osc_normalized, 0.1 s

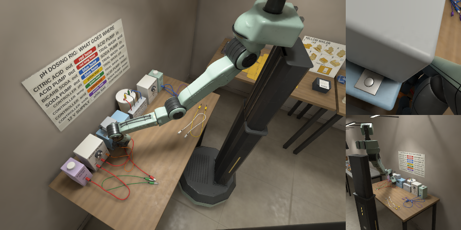R 686 248 903, 33 32 -89, -34 -84 -42, 0, tips 21 43 128, 25 67 131, 8 54 76, -13 52 68. Base. Camera 260 764 1976, 9 -62 -78, -98 -18 3

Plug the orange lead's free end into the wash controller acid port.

[0.012, 0.000, 0.004, 0.000, 0.000, 0.000, 1.00, 0.000, 0.000, 0.000, 0.000, 0.000, 0.000, 0.000, 0.000, 0.000, 0.000, 0.000, 0.000, 0.000, 0.000, 0.000]
